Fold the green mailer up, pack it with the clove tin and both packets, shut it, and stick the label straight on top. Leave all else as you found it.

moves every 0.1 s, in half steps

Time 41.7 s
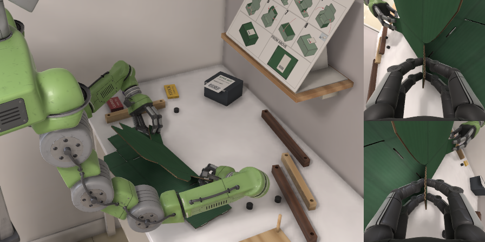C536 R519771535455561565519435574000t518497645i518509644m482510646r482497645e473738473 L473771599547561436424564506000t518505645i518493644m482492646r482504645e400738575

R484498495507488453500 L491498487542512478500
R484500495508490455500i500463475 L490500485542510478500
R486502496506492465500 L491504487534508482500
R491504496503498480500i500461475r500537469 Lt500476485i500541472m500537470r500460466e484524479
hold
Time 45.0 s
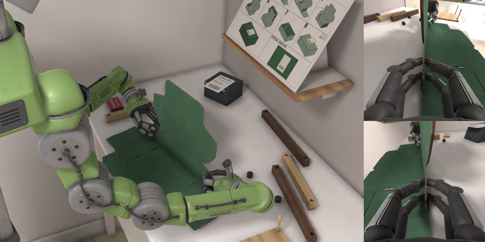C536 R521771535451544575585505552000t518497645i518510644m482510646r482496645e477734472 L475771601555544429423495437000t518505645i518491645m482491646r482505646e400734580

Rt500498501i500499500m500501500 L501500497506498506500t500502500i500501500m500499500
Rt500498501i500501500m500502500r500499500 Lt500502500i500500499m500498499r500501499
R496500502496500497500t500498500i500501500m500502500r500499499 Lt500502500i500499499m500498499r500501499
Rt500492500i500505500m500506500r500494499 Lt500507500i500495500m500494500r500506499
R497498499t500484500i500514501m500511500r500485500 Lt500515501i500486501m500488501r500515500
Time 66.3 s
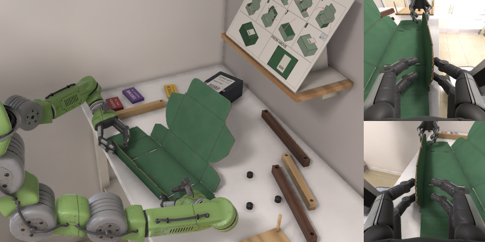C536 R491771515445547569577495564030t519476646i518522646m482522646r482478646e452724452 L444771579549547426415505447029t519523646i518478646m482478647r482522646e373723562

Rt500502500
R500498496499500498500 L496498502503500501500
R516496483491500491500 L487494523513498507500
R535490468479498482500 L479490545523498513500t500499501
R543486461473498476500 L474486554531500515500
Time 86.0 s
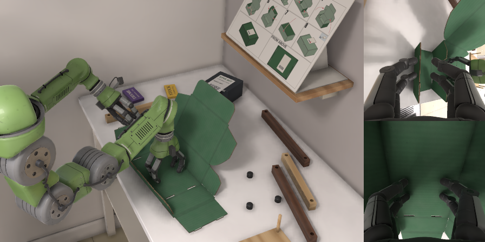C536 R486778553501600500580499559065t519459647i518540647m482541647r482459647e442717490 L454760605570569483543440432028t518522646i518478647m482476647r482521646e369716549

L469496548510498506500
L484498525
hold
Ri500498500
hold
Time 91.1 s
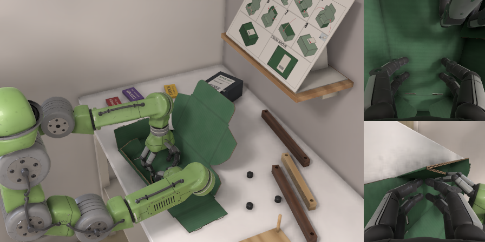C536 R485774534460567563464426556004t518490646i518510647m482509647r482490647e442734462 L481778561500600501416500446066t519541647i518459647m482458647r482541647e407712541

R545494478i500500499
R551494464
R545496453 Li500493501m500499500
R538500439494500497500
R539500432486500491500i500500501
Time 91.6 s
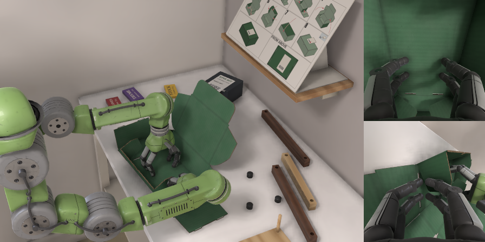C536 R496773524460568562463426557003t519490646i518510646m482509647r482490647e449731460 L481778561500600501416500446066t519541647i518460647m482458647r482541647e407712541

R551498439482502483500
R567498455483502473500
R582498479487502466500 Lm500501500
R590498500493502465500 Li500492501
R598498518500502470500
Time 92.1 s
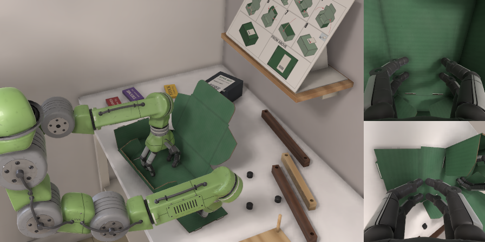C536 R515773514479581554449443565003t519490646i518510647m482509647r482490647e455729459 L481778561500600500416500446066t519541647i518460647m482458647r482541647e407712541

R603500532505502475500
R603502545508502480500
R594504557508502485500
R563506571511498492500
R524506580518496500500 Lr500497501
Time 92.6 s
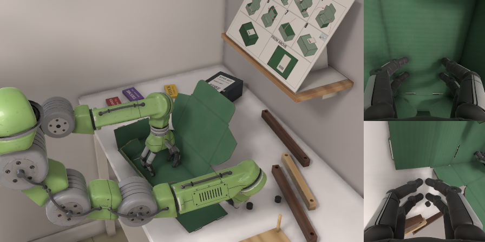C536 R538773526490580560441447561003t519490646i518510647m482509647r482490647e471721466 L481778561500600501416500446066t519541647i518460647m482458647r482541647e407712541

R482506564522494507500 Li500491501
R452504541522494511500
R432506520514496513500t500502500i500511503
R424508511503498514500i500516505
R429496506496500518500i500517506 Li500497501
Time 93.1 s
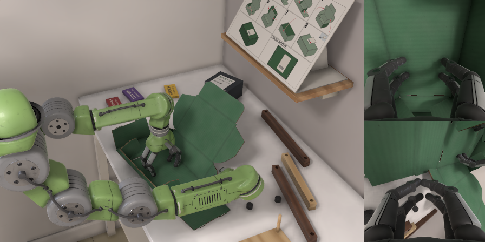C536 R529772532480570569444434551000t519488647i518502644m482509647r482490647e468724466 L482778561500600501415501447071t519541647i518454647m482459647r482540646e407713541

R431492507493500524500i500515505 Li500498501
R437494509493498526500i500512504 Li500500501r500499502
R441496509495498525500 Li500501500r500500502
R443506512494498523500i500503501e482510505 Li500502500
R446514522495498521500i500501500 Li500502500
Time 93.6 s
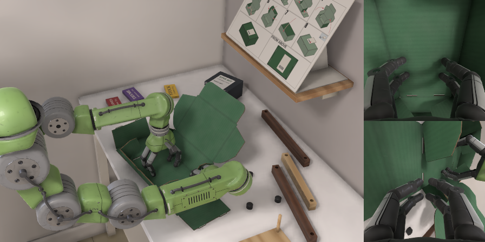C536 R513771533466568565458427554010t519490647i518516649m482509647r482490647e462726466 L482778561500600501415500447071t519541647i518455647m482459647r482541646e407713541

R453510536494498514500i500498500 Li500503500
R462504547496500509500i500494499 Li500504500
R475506559i500493498m500501500 Lt500499500
R486510559499500503500 Li500505501
R496508539 Li500506501r500500502
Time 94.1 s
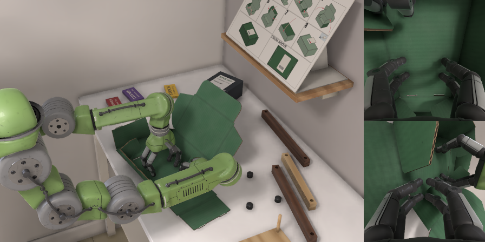C536 R504773545460567563464426556004t519490647i518511647m482508646r482490647e461726472 L482778561500600501416500447071t519541647i518455646m482459646r482541646e407713541

R499502514 Li500507500
R499500503 Li500507500
Li500508500
hold
Li500508500
hold
R499498498 Li500508500
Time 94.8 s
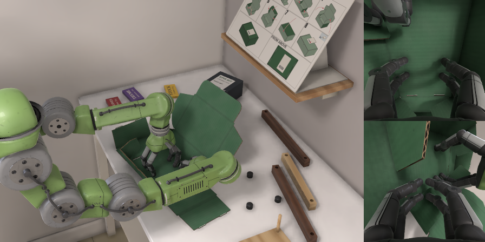C536 R504774547460567563464426556003t519490647i518510647m482510647r482490647e461726472 L482778561500600501416500446066t519541647i518459646m482459646r482541646e407713541

R501494477
R505488454 Li500506501
R512492442503500496500
R524496442502500492500
R538502439500500487500
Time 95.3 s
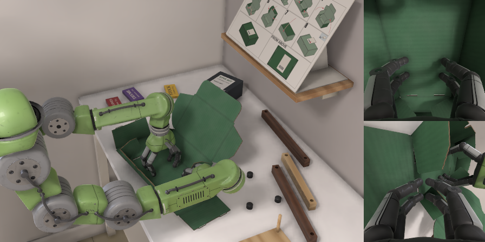C536 R508772534463567564461426555003t519490647i518510647m482510647r482490647e460727467 L482778561500600501416501446066t519541647i518459647m482459647r482541646e407713541

R548502436493502483500t500498500i500502500m500503500r500497500 Lr500500503
R532498433479516495500t500492500i500508500m500508500r500492500
R511492435465532514500t500487500i500513500m500513500r500487500
R490488451458550531500t500487500i500513500m500513500r500487500
R480484467457562543500 Li500505500
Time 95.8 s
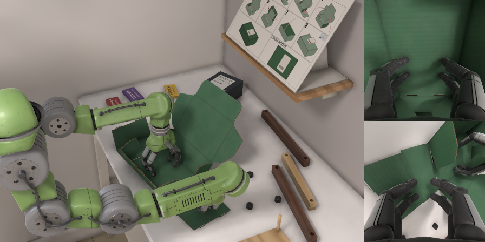C536 R514771519471578555479439576025t519479647i518520647m482520647r482480647e458725462 L482778561500600500416500446065t519541647i518460647m482459647r482541647e408713541

R479486477459568547500i500505500 Li500505500r500500502
R486486482461570546500
R496488484462572543500 Li500504500r500500501
R505488484462574540500e503474501
R509490484466578538500e504482500
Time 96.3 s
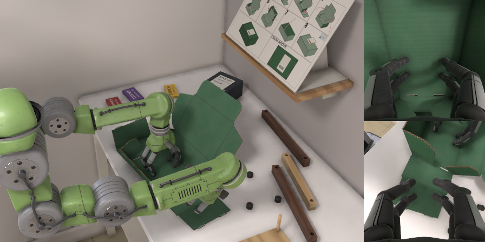C536 R512767513471585544557478579034t519475647i518525647m482525647r482475647e456718462 L482778561500600500416500446065t519541647i518460647m482459647r482541647e408712541

R512492485468580537500 Li500504500
R513492482470580537500
R514492479471580536500 Li500503500
R516490475471580536500
R517492473471580536500
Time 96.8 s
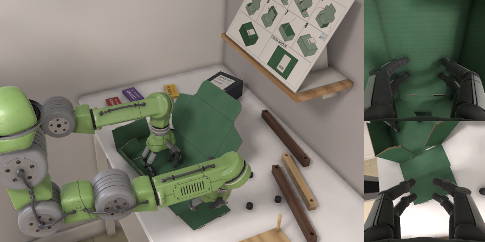C536 R516765507474587541596519521034t519475647i518525647m482525647r482475647e458712460 L482778561500600501416500446065t519541647i518460646m482459647r482541646e408712541

R516492475473582535500e511482494
R513496477473582535500t500503500i500497500m500497500r500503500e508494494 Li500503500r500500502
R511504483473582535500t500505499i500494499m500494499r500506499e507502496
R508514489473582535500t500514496i500480494m500481494r500519494e504502498 Lm500501500
R504524495474582532500t500503499i500496499m500496499r500504499e502508499
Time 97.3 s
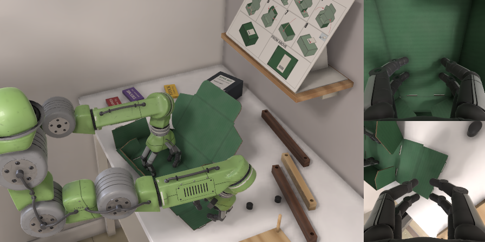C536 R519767502476589539573543447014t519484645i518514644m482514644r482486644e460709459 L482778561500600501416500446065t519541647i518460646m482459647r482541646e408712541

R503528496475576529500t500497501i500504501m500504501r500496501e501506502
R499522498483550520500r500491503e501506502 Li500502501
hold
hold
hold
Lr500501502
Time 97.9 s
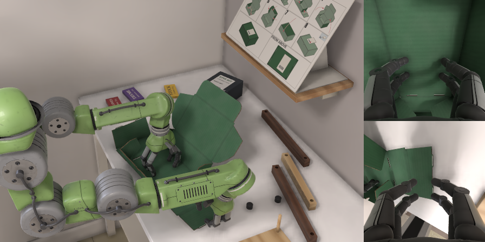C536 R519770501476590537548544424028t519478647i518522646m482522646r482479646e460710459 L482778561500600501416500446065t519541647i518459647m482459647r482541646e407712541

R499500503
R503502505 Li500502501
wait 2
R499500503 Li500501501
hold
Li500501500
R503510510493498495500
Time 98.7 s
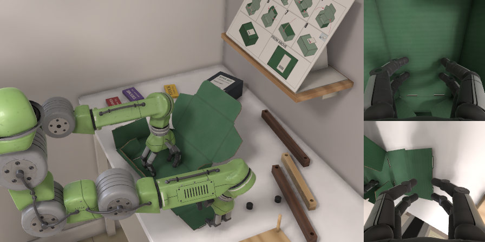C536 R520770502476590537549544425028t519478647i518522646m482522646r482479646e460710459 L482778561500600501416500446065t519541647i518460647m482459647r482541646e407712541

R510526519482494487500
R510534524479492486500
R504528520486494491500 Li500501501
R497518515 Lm500499500
R495506512499500498500 Li500500501m500499500r500501502
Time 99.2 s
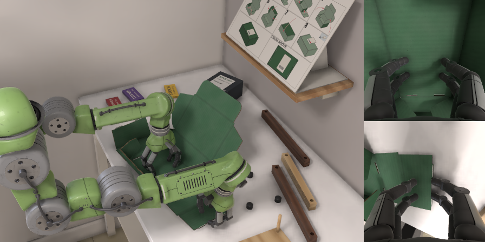C536 R521777506482595525555531423028t519478647i518522646m482522646r482478646e460713464 L482778561500600500416500446065t519541647i518460646m482460646r482541646e408712541

R492500511
R492500511
R494502510i500499500m500499500 Lr500502502
R495502507
R495498507504500503500i500496500m500496500
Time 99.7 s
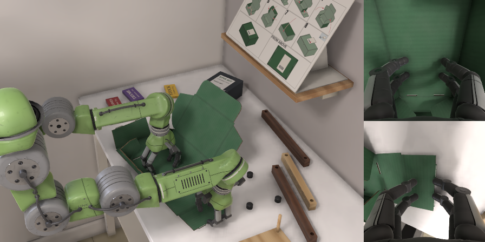C536 R521777507483595525555531422031t519478647i518525647m482525647r482478646e459713465 L482778561500600501416500446066t519541647i518459647m482459646r482541646e407712541

R496492505507500505500
R498486501512500510500i500495499m500495499
R500480500519500515500i500493499m500493499 Li500500501
R498474501525500518500i500492498e526486484 Lr500502502
R497470504529500521500m500492498e529494482 Li500499501e492514498
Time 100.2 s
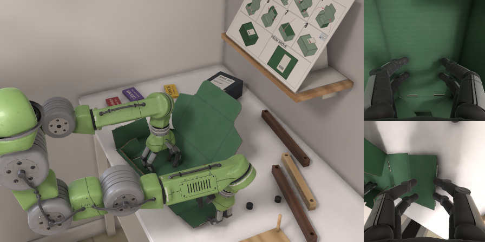C536 R521772507474589537552545427032t519478647i518526648m482526648r482478646e463710462 L482778561500600501416500446065t519541647i518460647m482459646r482541646e407712541

R495468507530500523500i500491498m500491498e530494484
R492466511531498524500i500490498m500490498
R485468519533502519500i500490498m500490498
R476474531532508513500i500490498m500490498
R466480543525514500500i500493498
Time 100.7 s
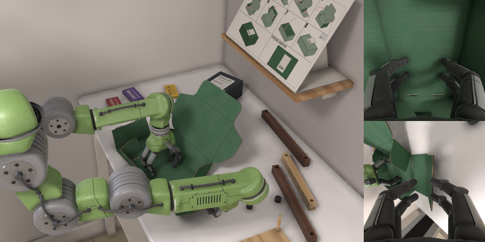C536 R519762509463572558542569441023t519478647i518517646m482517645r482478646e467708458 L482778561500600501416500446066t519541647i518459647m482459646r482541646e407712541

R464488546518520486500 Lr500503502
R464492546512526476500i500503501m500505503
R467496540508528473500i500506502m500510504
R469502539507526471500i500507502m500514505 Li500499500
R471508540507526471500m500516505
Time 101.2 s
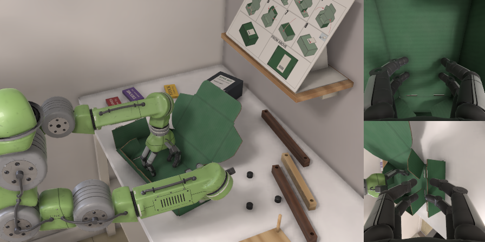C536 R511759520491571570543566439025t519478647i518519646m482510643r482478646e443717456 L482778561500600500416500446066t519541647i518459647m482459646r482540647e408712541

R471516543507522474500m500517506
R470524545505514479500m500514504 Lr500504502
R477524537502508487500m500509502 Li500499501
R488516520502504495500
R503500501m500503500 Lr500505502
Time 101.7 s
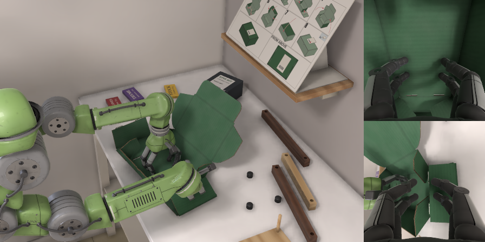C536 R506764528510568572546561436028t519478647i518522647m482528648r482478646e429723454 L482778561500600500416500446066t519541647i518459646m482459646r482540646e408712541

R514486484m500501500
R523480470m500499500
R530482459m500498500
R536488449m500497499
R542496442499500498500m500496499
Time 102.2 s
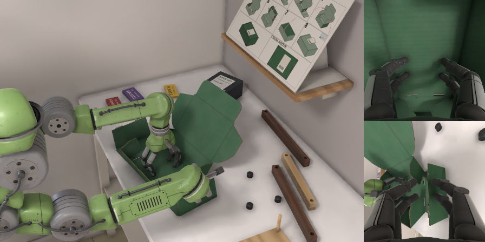C536 R512760520510568573546562436028t519478647i518522647m482527648r482478646e432722453 L482778561500600500416500446066t519541647i518459646m482459646r482541646e408712541

R543500441495500496500m500496499 Lr500505502
R543498441490500494500
R532498454490500494500m500498499
R517498477494500497500
Rm500499500e504542500 Li500498501
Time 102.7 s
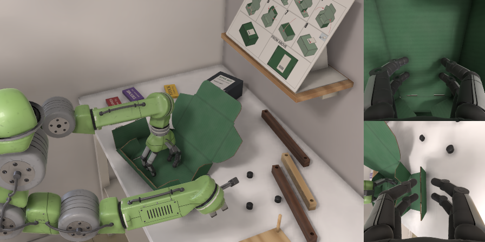C536 R521760507512571569548557433028t519478647i518522647m482522646r482478646e438720451 L482778561500600501416500446065t519541647i518460646m482459646r482541646e408712541

hold
Re500542500 Lr500505502
hold
hold
R497494504493482499500t500495500i500506500m500505500r500494500 Li500497501
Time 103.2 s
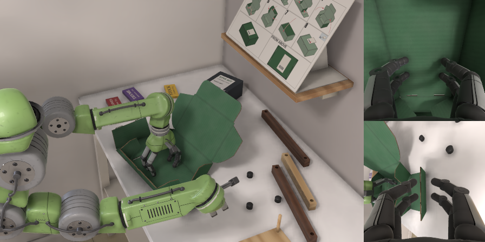C536 R521760507512572569549556433028t519478647i518522647m482522647r482478646e438720452 L482778561500600500416500446065t519541647i518459647m482459646r482541646e408712541

R497490506487464500500t500489500i500511500m500511500r500489500
R499484507484456499500t500484500i500516500m500516500r500484500 Lr500506502
R498486505483456502500t500482500i500518500m500518500r500482500
R497484506483454502500t500482500i500519500m500519500r500481500
R496484509483454502500t500482500i500519500m500519500r500481500
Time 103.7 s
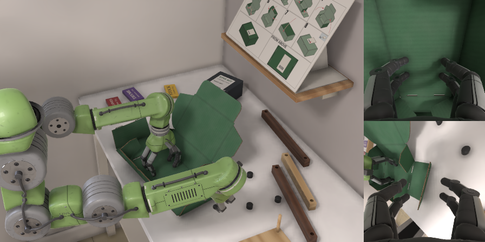C536 R520756508486581557572548450075t519454647i518545647m482545647r482455647e452712456 L482778561500600501416500446065t519541647i518460647m482459646r482541646e407712541

R496486509484454499500t500482500i500519500m500519500r500481500
R496488509487456498500t500485500i500519500m500519500r500481500
R493492513490458494500t500482499i500519499m500519499r500481499 Li500496501
R491494514493460490500t500488500i500514499m500514499r500485499
R488498515498462488500
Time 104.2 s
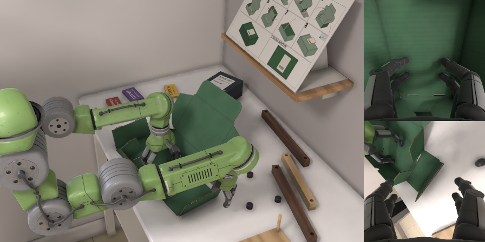C536 R518754510471587541589540477126t519428647i518572646m482572647r482428646e462704462 L482778561500600501416500446065t519541647i518460647m482459646r482541646e407712541

R487500518501462486500t500495500i500503500m500503500
R486502521503462485500t500498500
R485500524507462483500
R484502525509462484500r500500501e490522512 Li500495500e493512499
R482504525509462484500
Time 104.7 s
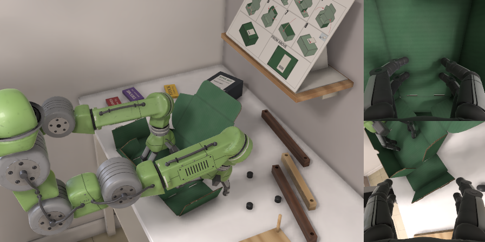C536 R514755515471589536596527512126t519426647i518574647m482574647r482425646e461707465 L482778561500600501416500446066t519541647i518459647m482459646r482541646e407712541

R480504526511462483500
R481502528513462482500r500501500
R481504528513462482500
R483502527512462480500
R480504526510462481500 Lr500507502
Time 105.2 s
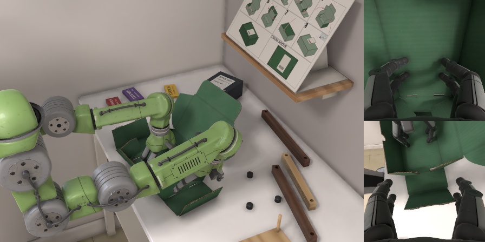C536 R510755522474590536588507546126t519426647i518574647m482574647r482426647e457712468 L482778561500600500416500446066t519541647i518459646m482459646r482541646e408712541

R484502525511464483500
R489502517506476490500 Li500495501
hold
R498500501500500500500 Lm500500501
R500500500
